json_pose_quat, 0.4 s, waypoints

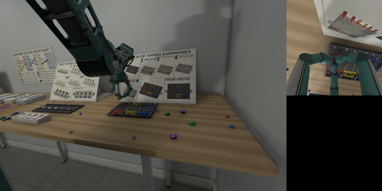R 221 501 45, 0 0 -100, 64 -77 0, 7, tips 0 -11 135, 10 6 135, -10 6 135. Base. Camera 195 -172 255, 20 93 -30, 97 -24 -10
{"arm": {"position": [0.221, 0.501, 0.045], "rotation": [0.000, 0.940, 0.341, 0.001], "gripper": 0.007, "thumb": [0.000, -0.011, 0.135], "index": [0.010, 0.006, 0.135], "middle": [-0.010, 0.006, 0.135]}, "base": [0.000, 0.000, 0.000]}

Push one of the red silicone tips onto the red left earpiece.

{"arm": {"position": [0.223, 0.506, 0.034], "rotation": [0.000, 0.940, 0.341, 0.002], "gripper": 0.000, "index": [0.008, 0.004, 0.133], "middle": [-0.007, 0.004, 0.133]}}
